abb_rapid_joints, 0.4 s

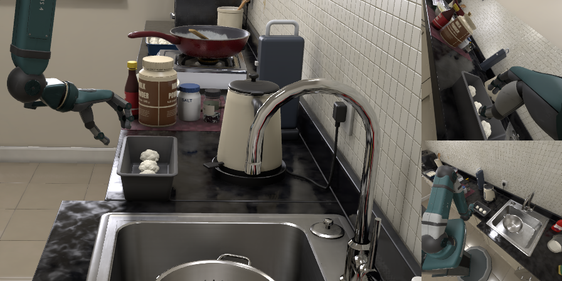R joints -76 51 138 -74 -12, 167 446 1004, 24 42 -87, 5 89 45, 44, tips 15 17 124, 21 76 125, 4 76 125. Torso joints 829. Camera 1223 -440 1475, -62 71 -34, 75 67 4
MoveAbsJ [-75.6,51.5,138.4,-74.4,-12.3], vmax, fine, tool0;
g_MoveTo 43.6;
Set_thumb [15.2,17.3,124.4];
Set_index [20.8,75.7,125.5];
Set_middle [4.2,76.0,125.2];
Set_torso [828.6];

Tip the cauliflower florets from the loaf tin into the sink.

MoveAbsJ [-75.4,66.7,129.2,-85.5,-16.6], vmax, fine, tool0;
g_MoveTo 43.8;
Set_thumb [15.3,17.4,124.5];
Set_index [20.8,75.9,125.5];
Set_middle [4.2,75.7,124.7];
